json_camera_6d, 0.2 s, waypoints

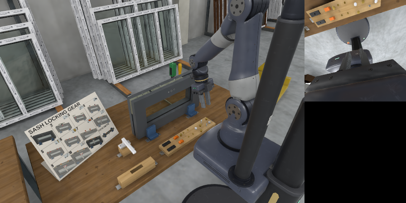R 270 12 1014, 25 91 33, 79 -39 48, 28. Base. Camera 1629, -6 -82 -57
{"arm": {"position": [0.270, 0.012, 1.014], "rotation": [-0.565, -0.142, 0.813, 0.787, -0.388, 0.479], "gripper": 0.028}, "base": [0.000, 0.000, 0.000]}

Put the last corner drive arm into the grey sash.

{"arm": {"position": [0.270, 0.013, 1.012], "rotation": [-0.565, -0.144, 0.812, 0.787, -0.389, 0.479], "gripper": 0.028}, "base": [0.019, -0.010, -0.002]}
